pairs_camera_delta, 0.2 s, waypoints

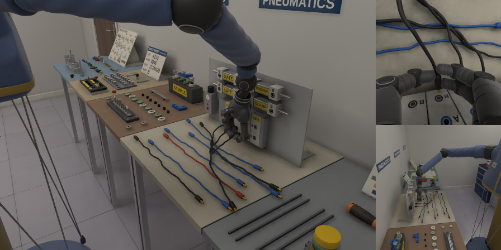R 191 48 1244, -8 78 62, -44 -59 68, 4, tips 0 -17 159, 15 5 160, -15 16 161. Base. Camera 639, -3 -90 -43

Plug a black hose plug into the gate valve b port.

position x=+0 y=+0 z=+0 rotation rx=+0.0 ry=+0.2 rz=-0.2 grip=-4 thumb thumb_x=+0 thumb_y=+6 thumb_z=-2 index index_x=+0 index_y=-4 index_z=-2 middle middle_x=+0 middle_y=-6 middle_z=-3 | base forward=+0 left=+0 turn_left=+0.0
